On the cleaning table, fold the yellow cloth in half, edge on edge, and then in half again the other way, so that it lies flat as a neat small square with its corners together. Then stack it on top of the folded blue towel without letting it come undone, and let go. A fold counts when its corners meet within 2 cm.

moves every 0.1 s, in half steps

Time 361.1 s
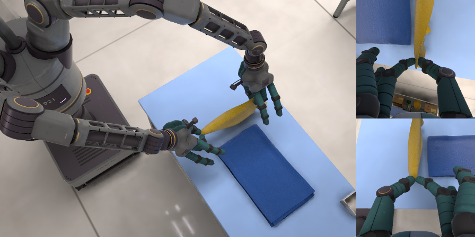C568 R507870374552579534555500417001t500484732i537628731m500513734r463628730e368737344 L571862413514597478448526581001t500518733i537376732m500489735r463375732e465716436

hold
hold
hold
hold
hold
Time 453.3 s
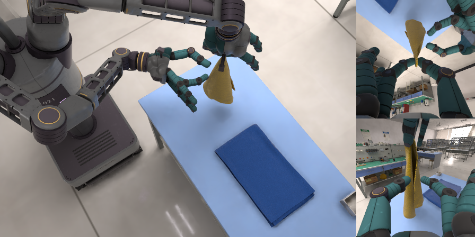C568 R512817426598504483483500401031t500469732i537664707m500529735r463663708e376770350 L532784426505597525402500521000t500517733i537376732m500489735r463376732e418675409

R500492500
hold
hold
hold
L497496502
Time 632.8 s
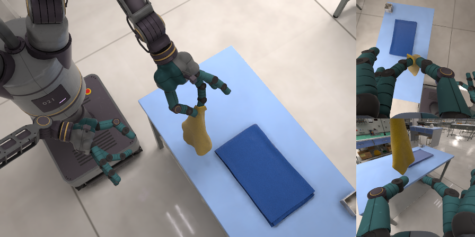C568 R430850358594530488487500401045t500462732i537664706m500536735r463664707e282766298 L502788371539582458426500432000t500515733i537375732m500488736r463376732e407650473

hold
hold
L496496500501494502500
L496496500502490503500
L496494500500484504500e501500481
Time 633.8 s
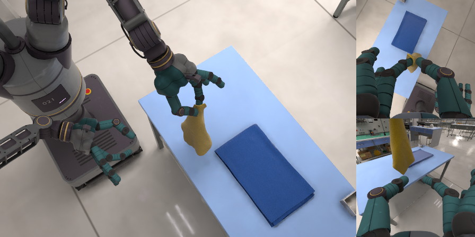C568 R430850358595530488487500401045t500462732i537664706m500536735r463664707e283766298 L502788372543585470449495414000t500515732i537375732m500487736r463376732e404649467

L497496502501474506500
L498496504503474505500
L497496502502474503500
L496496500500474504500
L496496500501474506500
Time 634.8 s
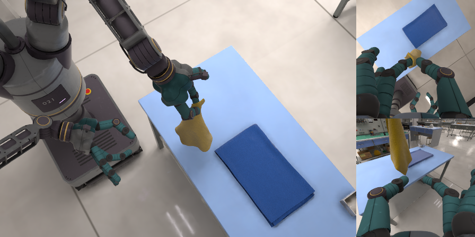C568 R430850358594530488487500401045t500462732i537664706m500536735r463664707e283766298 L502788373540591493498493400000t500515732i537375732m500487736r463376732e402650450

L498494504500474504500
L498496504501474506500e511512466
L499496503501474506500
L499498503501474506500e516514468
L498496501501476506500e522516474
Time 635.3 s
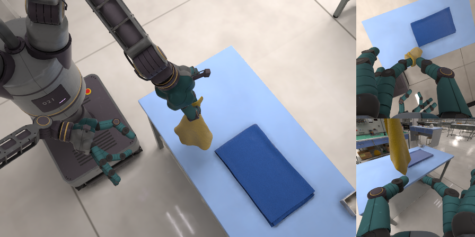C568 R430849358594530488487500401045t500462732i537664706m500536735r463664707e283766298 L502788374535594503524494403000t500515732i537375732m500487736r463376732e403653443

L499496503501474506500e524516477
L499496503501474506500e525518479
L499496503501474506500e526518481
L499496503501474506500e527518482
L499496503499474505500e528518484
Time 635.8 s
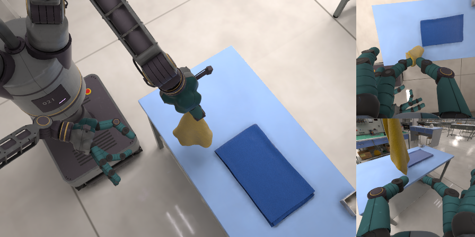C568 R430849358594530488487500401045t500462732i537664706m500536735r463664707e283766298 L502787374527595512548498412000t500515732i537375732m500487736r463376732e410656439

L499498503499476505500e528518484
L500496504500480504500
L499496503500484504500
L497496502499488503500e516512488
hold
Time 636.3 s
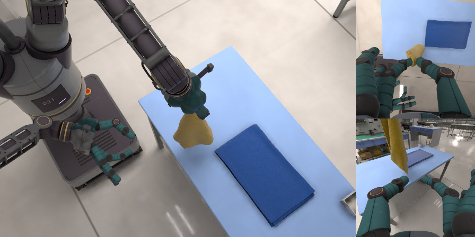C568 R430850358594530488487500401045t500462732i537664706m500536735r463664707e283766298 L502788375521596516562500421000t500515732i537375732m500487736r463376732e414659437

hold
hold
L497496499500500500500
hold
hold
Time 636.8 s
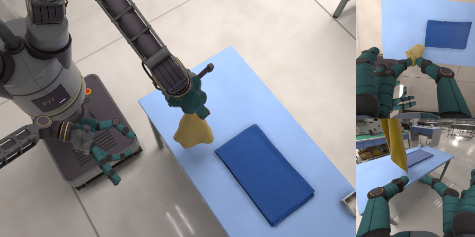C568 R430850358594530488487500401045t500462732i537664706m500536735r463664707e282766298 L502788375521596516561500421000t500515732i537375732m500487736r463376732e415660437

hold
L497494502
hold
hold
hold
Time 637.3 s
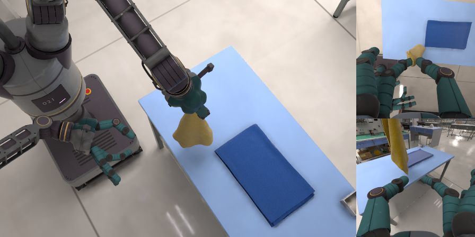C568 R430849358595530488487500401045t500462732i537664706m500536735r463664707e282766298 L502788375521596516561500421000t500515732i537375732m500487736r463376732e415660437

hold
L497496502
hold
hold
hold
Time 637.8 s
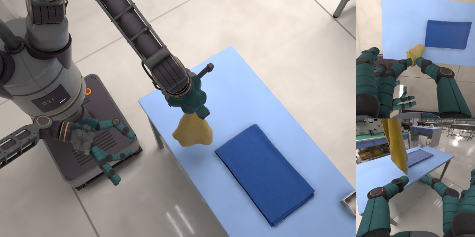C568 R430850358595530488487500401045t500462732i537664706m500536735r463664707e282766298 L502788375521596516561500421000t500515732i537375732m500487736r463376732e414660437

hold
hold
hold
hold
hold
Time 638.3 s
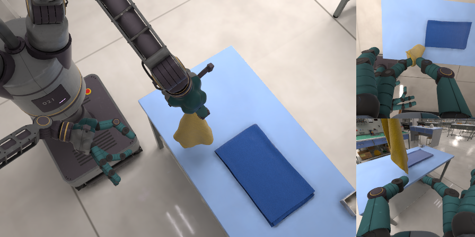C568 R430850358595530488487500401045t500462732i537664706m500536735r463664707e282766298 L502788375521596516561500421000t500515732i537375732m500487736r463376732e415660437

hold
hold
R505502513499502498500 L498496501500496500500
R514506529499504494500 L498496501498492501500e513510495
R522510538499506489500 L498496501498486501500e521512500
R525512543498506488500 L499496503498482501500
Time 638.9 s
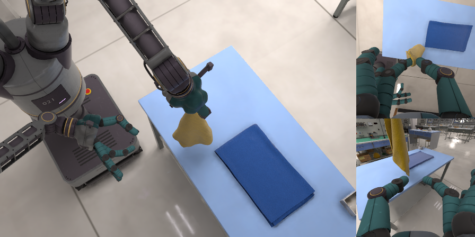C568 R434852364595526485485500401045t500462732i537664706m500536735r463664707e288775299 L502788375519597517567500426000t500515732i537375732m500487736r463376732e416660438

R527514547498506488500 L498496501498480501500
R527514547498506488500 L498496501498480501500e515512489
R526514545498506488500 L497496502498480501500
R526514545498506488500 L497496502496478500500e517512497
R524514546499506489500 L497496499496478500500e521514500
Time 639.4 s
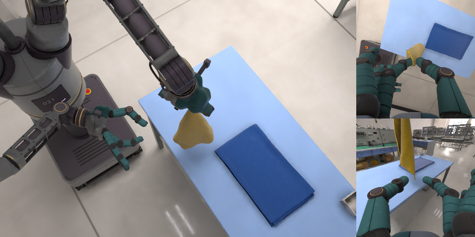C568 R442856376597515479479499402045t500462732i537664706m500536735r463664707e300798306 L502788375515597518581499441000t500515732i537375732m500487736r463376732e419662437

R524512546500506488500 L498496501498478501500e522514499
R525512543499506487500 L498496501498480501500
R525514543498506488500 L498496501497480502500e519514496
R521512541499504489500 L497496499497478502500e522516501
R515508535500504491500 L498496501498478501500
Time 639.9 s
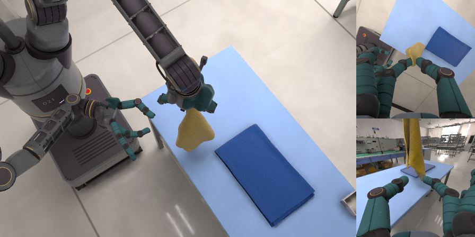C568 R449860387596504474474500404045t500462732i537664706m500536735r463664707e312817317 L502788375509598518591499459000t500515732i537375732m500487736r463376732e424665438

R506502519 L497496502498480501500
L496496500497480502500e514510497
L496496500496478500500e520512502
R497498499 L498496501497478499500
L498496501498478501500e521514500
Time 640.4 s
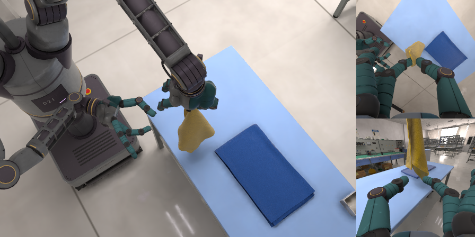C568 R449860389596503473473500404045t500462732i537664706m500536735r463664707e314821320 L502788375505598517598498479000t500515732i537375732m500487736r463376732e426666439

L497496499497480502500
L499496503497480502500e520514502
L498496504498478501500e521514504
L497496502498480501500
L498496501498482501500e515512503
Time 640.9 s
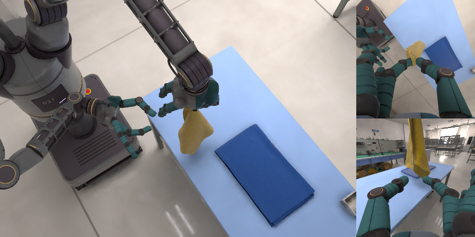C568 R449860389596503473473500404045t500462732i537664706m500536735r463664707e313820320 L502788375501599515600500498000t500515732i537375732m500487736r463376732e430668441

L497496499498486501500
L498494501498490501500
Le510508501
hold
hold
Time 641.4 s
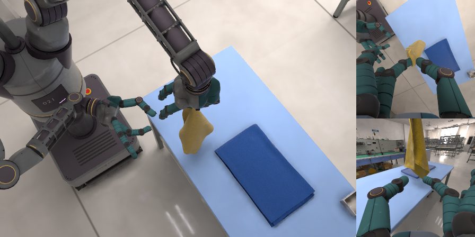C568 R449860389596503473473500404045t500462732i537664706m500536735r463664707e313820320 L503788375499599515600500505000t500515732i537375732m500487736r463376732e432669443

hold
hold
L496496500
L496496500499498498500
hold
